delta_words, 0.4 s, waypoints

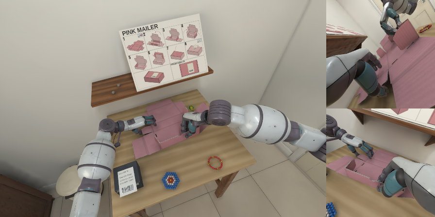R 53 651 442, -26 95 -18, -38 7 92, 0, tips 22 47 152, 30 65 153, 6 66 152. L -169 726 551, 40 86 32, -81 49 -33, 71, tips 21 -12 153, 30 -103 155, 6 -103 154. Base. Camera 1551, -8 71 70, 99 11 0

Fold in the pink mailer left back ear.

R right 1 down 20 near 2 tipaway 0t503522490i499484493m500495497 L right 3 down 5 away 1 tipnear 1 tipleft 6 close 1t501498500i500500500m500500500
